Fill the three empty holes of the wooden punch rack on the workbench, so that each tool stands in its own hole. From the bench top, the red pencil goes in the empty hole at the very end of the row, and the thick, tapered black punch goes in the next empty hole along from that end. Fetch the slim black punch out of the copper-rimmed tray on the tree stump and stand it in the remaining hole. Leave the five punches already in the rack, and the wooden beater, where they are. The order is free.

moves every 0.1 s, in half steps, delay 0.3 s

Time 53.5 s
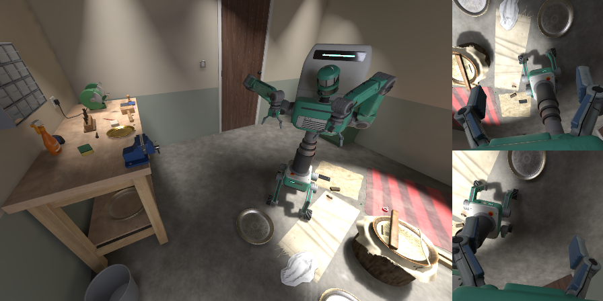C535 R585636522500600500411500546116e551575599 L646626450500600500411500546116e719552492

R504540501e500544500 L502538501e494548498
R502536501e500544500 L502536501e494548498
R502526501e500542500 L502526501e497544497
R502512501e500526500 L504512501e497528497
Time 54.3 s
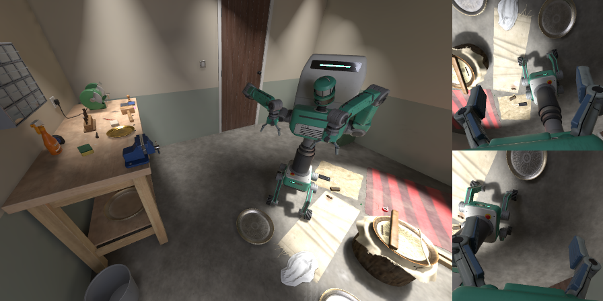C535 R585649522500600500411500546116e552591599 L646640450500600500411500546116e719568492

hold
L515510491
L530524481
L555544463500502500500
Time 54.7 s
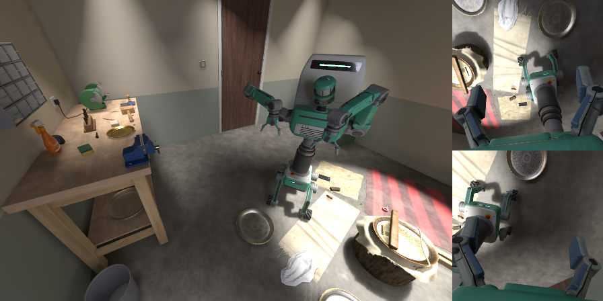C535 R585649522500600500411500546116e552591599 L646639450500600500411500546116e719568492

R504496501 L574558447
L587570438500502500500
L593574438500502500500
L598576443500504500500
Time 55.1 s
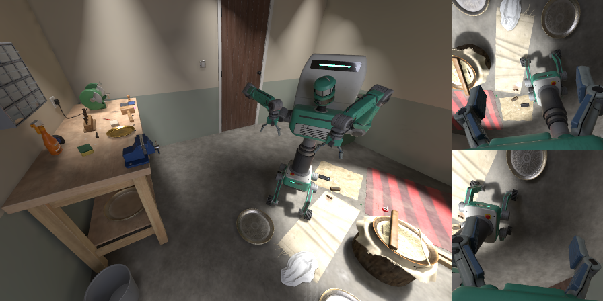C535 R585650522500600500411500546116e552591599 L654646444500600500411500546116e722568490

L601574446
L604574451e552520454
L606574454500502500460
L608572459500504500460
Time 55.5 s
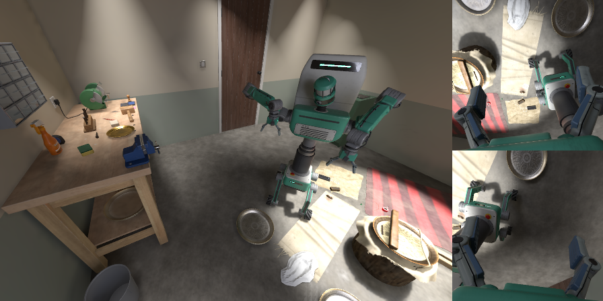C535 R585649522500600500411500546116e552591600 L673662432500600501412500548116e732570481

L609570463498504499460
L612570470
L612570474498502499500
L616570477500502500462
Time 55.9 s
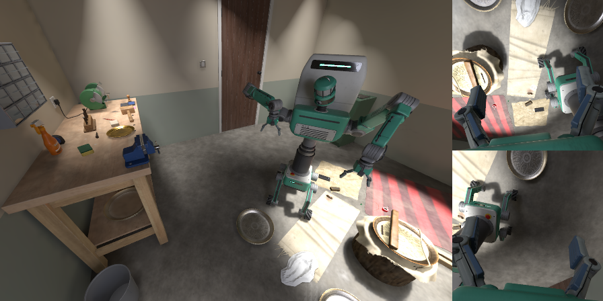C535 R585649522500600500411500546116e552591600 L692676423500600501413499549116e743574472

L615570479500502500500e563536467
L618568486500502500500e565536472
L618568492e562536475
L619568497499502498500e561536479
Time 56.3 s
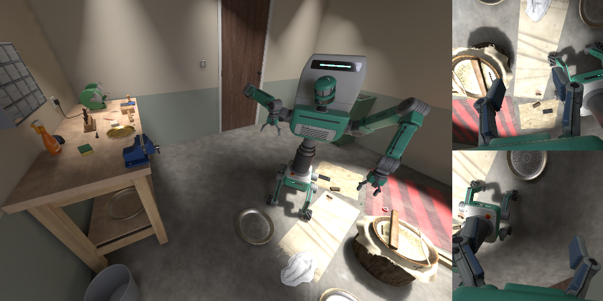C535 R585649522500600500411500546116e551591600 L718693417500600501414499551070e755579465

L618566498499504498500e561540481
L619566503
L618566509500502500500
L618566515500502500500
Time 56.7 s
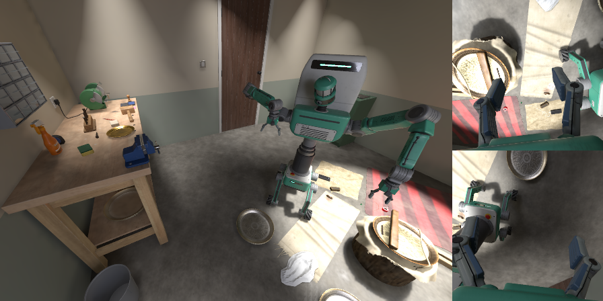C535 R585649522500600500411500546116e551591600 L742708415500600500415500553070e769586460

L617564519498502499500
L618564523498502499500
L615562527
L616562531501502498500
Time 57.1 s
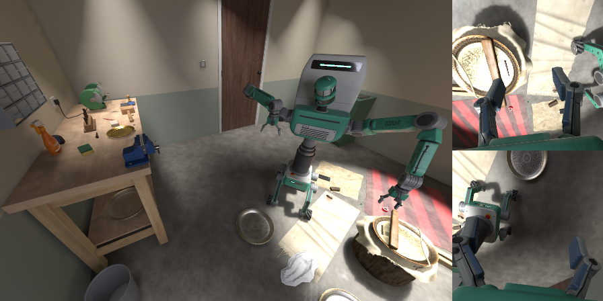C535 R585649522500600500411500546116e551591600 L766722417499600501416499554070e784595458

L615562535
L613562543498502499500
L610560546498504499500e575556530
L606556545e573556536
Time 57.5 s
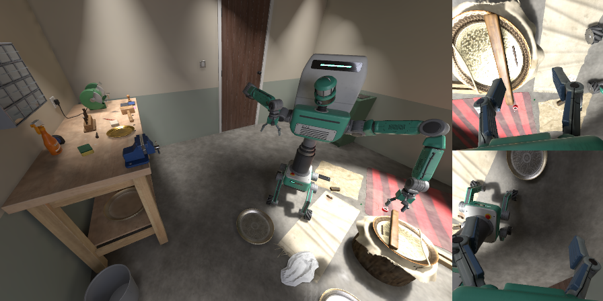C535 R585649522500600500411500546116e551591600 L791736423500600501417499555070e798605460

L596552542
L574538532
L548524521
L524508511
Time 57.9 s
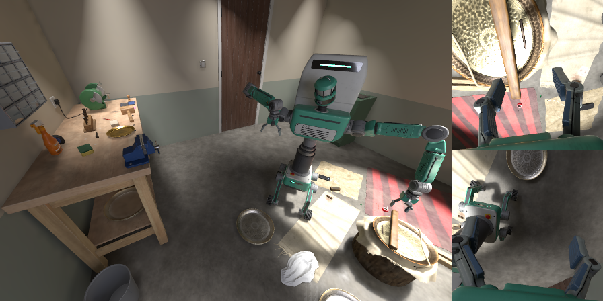C535 R585649522500600500411500546116e551591600 L813749432499600500418499557070e814617466

hold
hold
hold
L499496502500502500500
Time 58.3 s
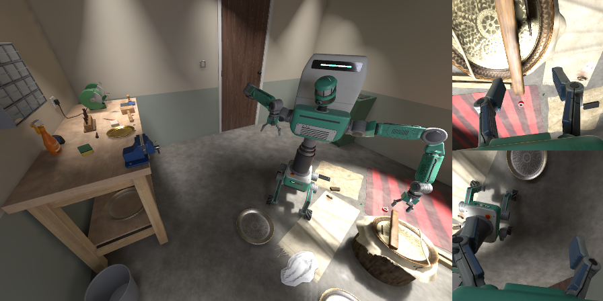C535 R585649522500600500411500546116e551591600 L822755435499600500418499557070e821623471

L499496502
L494502498499500498460
L485514494497500497460
L473532491495502495460e472524466
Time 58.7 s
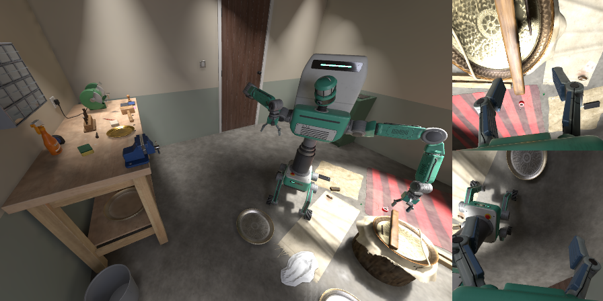C535 R585649522500600500411500546116e551591600 L822755436500600500418500558070e821623471

L465548484494504492500e448534445
L458556480492506490465e413540421
L452566479490506489500e374552404
L446574479490506489500
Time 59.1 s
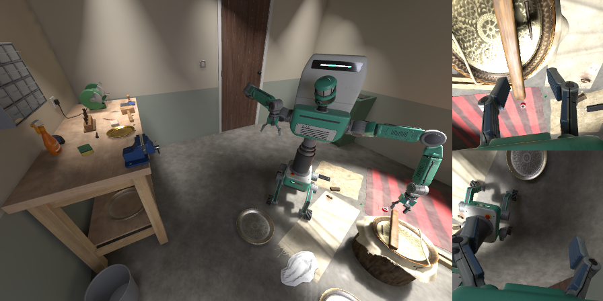C535 R585649522500600500411500546116e551591600 L818760434503600498419503558045e818625467

L449578480492506490500
L462574486494504492500
L482562491495502495500
L495542495
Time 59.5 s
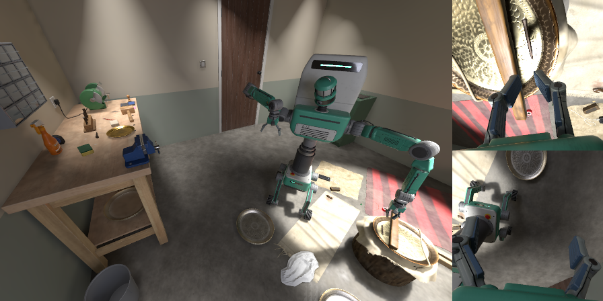C535 R585649522500600500411500546116e551591600 L810772429509599493421512561022e795636449

L502518499
L502504501
hold
hold
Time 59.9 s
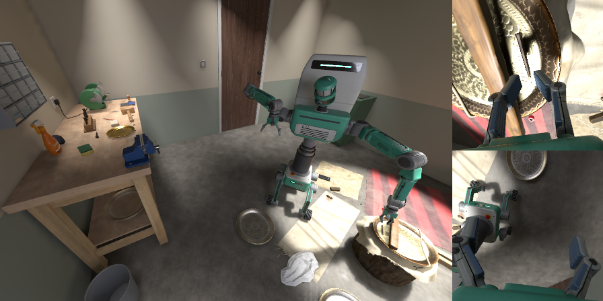C535 R585649522500600500411500546116e551591600 L805787427513599490423517562022e780650444

hold
hold
L499494502
L499492504
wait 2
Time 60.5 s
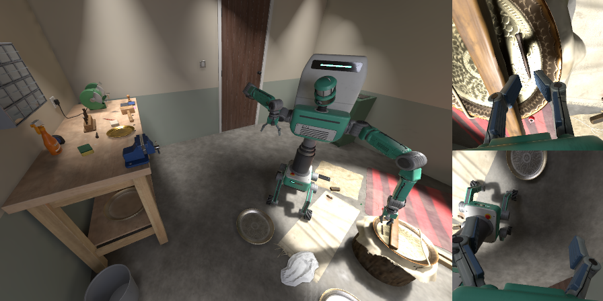C535 R585649522500600500411500546116e552591600 L805787426513599489423517562022e780651444

hold
L500508500
L502522499
L507540498500498500500
L507550496
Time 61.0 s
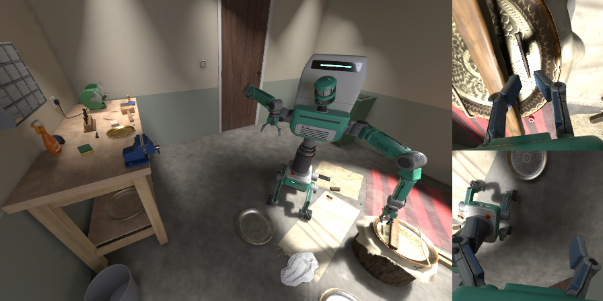C535 R585649522500600500411500546116e551591600 L805787427513599489423517562022e780651444

L507550496
L507540496498498499500
L505524497
L502512499
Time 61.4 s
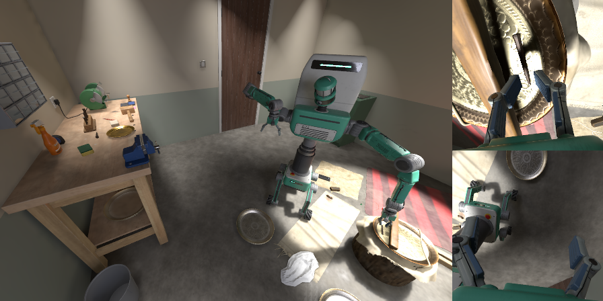C535 R585649522500600500411500546116e551591600 L806795426513599490423517561022e784659446

hold
L499498502
hold
hold
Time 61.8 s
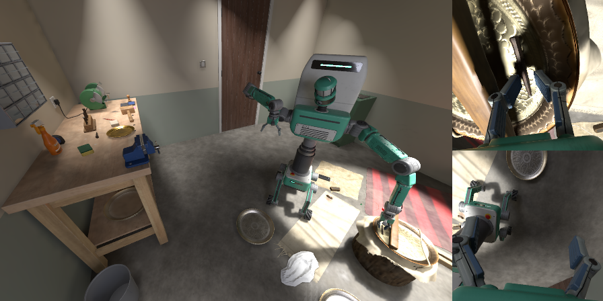C535 R585649522500600500411500546116e551591600 L807802425514598489422517560022e786666449

L499498502
L499498502500500500478
L499498502
hold
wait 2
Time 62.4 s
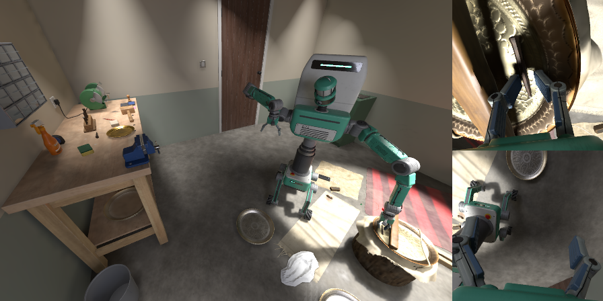C535 R585649522500600500411500546116e551591600 L807802425514598489422517560022e787667449

hold
hold
hold
L498486501
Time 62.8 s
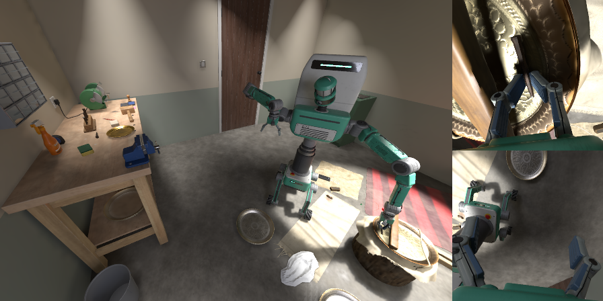C535 R585649522500600500411500546116e551591600 L807802425514599489422517560009e787667449

L495474505
L490450506
L490436508
L493450504
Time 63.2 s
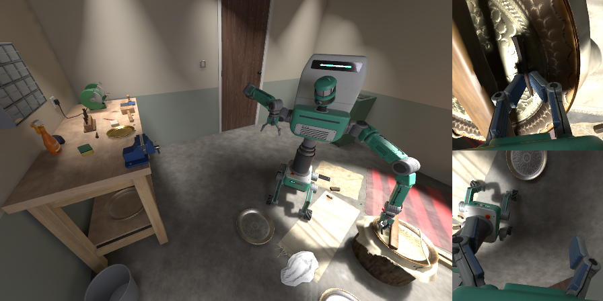C535 R585649522500600500411500546116e551591600 L807801425514598489422517560002e786666449

hold
hold
hold
hold
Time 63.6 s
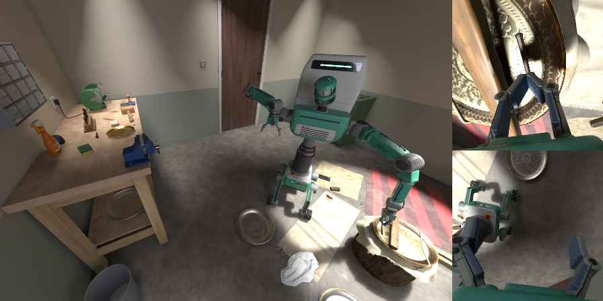C535 R585649522500600500411500546116e552591600 L805791426514598489422517560000e781656445

L499496502500500500522
hold
hold
hold
hold
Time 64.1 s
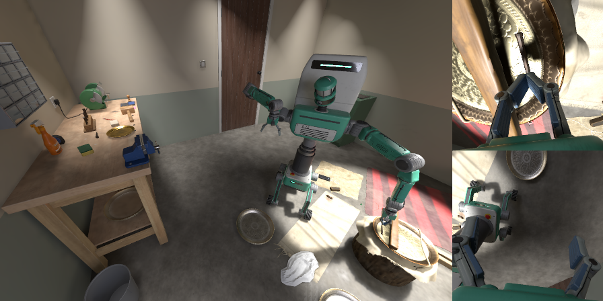C535 R585649522500600500411500546116e552591600 L806792426514599490422517560000e781656445

hold
L500502500
L500516500501500502500
L500534500505500505500
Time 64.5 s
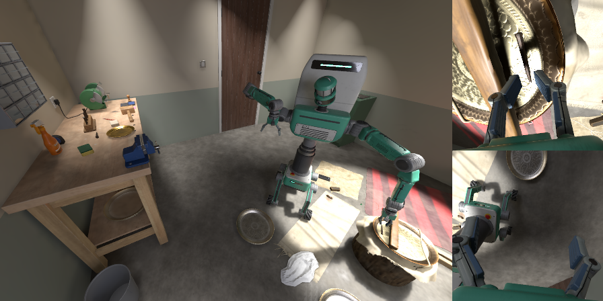C535 R585649522500600500411500546116e551591600 L805792426514599490422517560022e781656445

L504546499506500508500
L507542496
L509528496
L501514498499502502500
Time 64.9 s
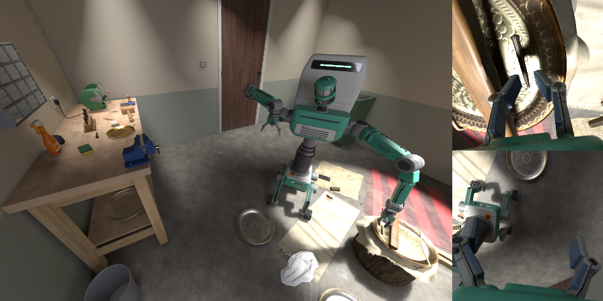C535 R585649522500600500411500546116e551591600 L805797426511599492422514561022e787660447

hold
hold
hold
L501502502500500500478
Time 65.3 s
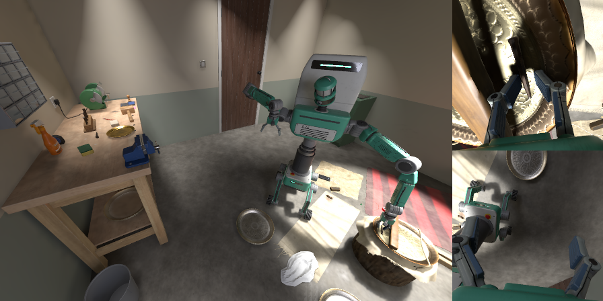C535 R585649522500600500411500546116e551591600 L806802425509599493422511562022e796667453

hold
hold
hold
hold
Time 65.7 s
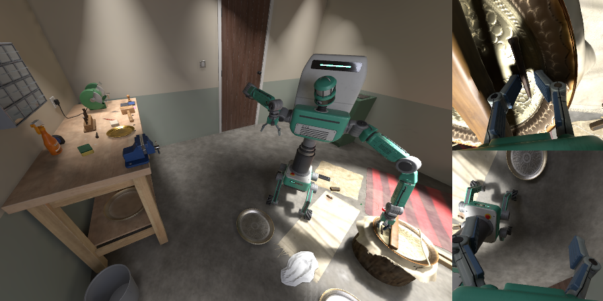C535 R585649522500600500411500546116e551591600 L806802425509599493422511562022e797668454

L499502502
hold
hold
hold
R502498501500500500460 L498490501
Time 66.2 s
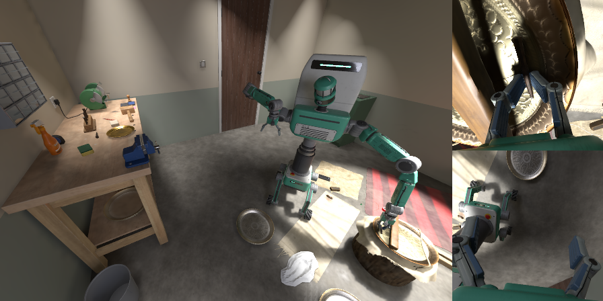C535 R585649522500600500411500546116e551591600 L807802425509599493422511562010e797668454

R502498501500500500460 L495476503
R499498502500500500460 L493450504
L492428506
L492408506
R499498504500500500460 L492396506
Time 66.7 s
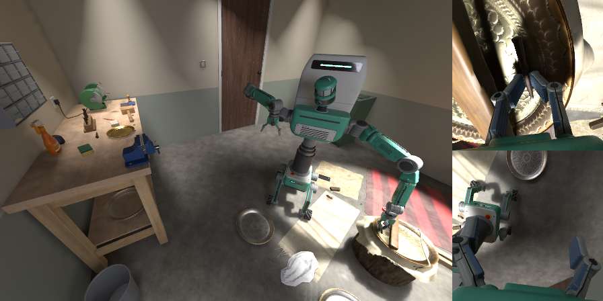C535 R585649521500600500411500546116e552591599 L806800426509599493422511562010e797665453

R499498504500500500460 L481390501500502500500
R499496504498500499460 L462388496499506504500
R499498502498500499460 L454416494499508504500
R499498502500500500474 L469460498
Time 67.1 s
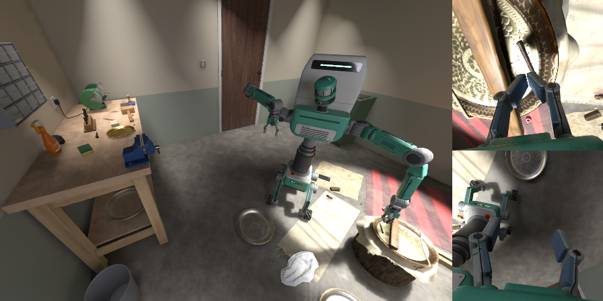C535 R585649522500600500411500546076e552591600 L805784426509599493422511562002e793647448

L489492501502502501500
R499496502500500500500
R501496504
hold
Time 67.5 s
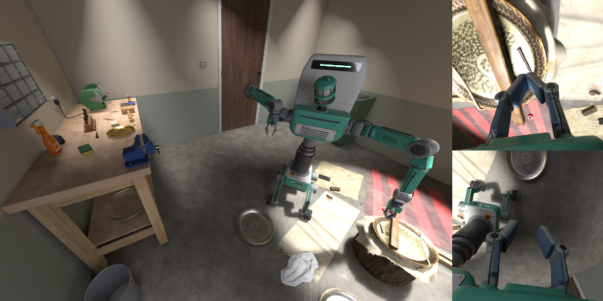C535 R585650522500600500411500546030e552591600 L798768425507599492424510565000e788631447

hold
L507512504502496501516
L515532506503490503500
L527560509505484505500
